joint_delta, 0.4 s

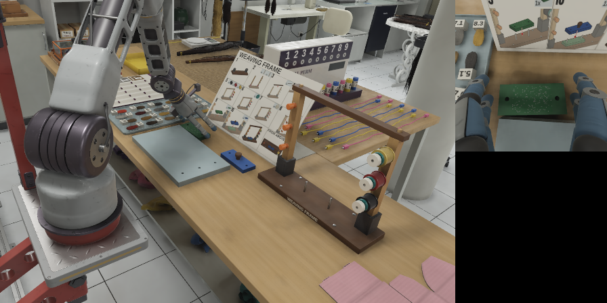R joints -42 41 113 -103 21 -135, 792 352 35, 59 5 -81, 8 -100 0, 126, tips 19 -74 147, 18 75 147, -18 74 147, -18 -74 147. Torso joints 440. Base. Camera 120 -678 648, 54 67 -51, 81 -59 8

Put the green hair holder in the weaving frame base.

R500511499474502528500t500500500i500500500m500500500r500499500 B500500500
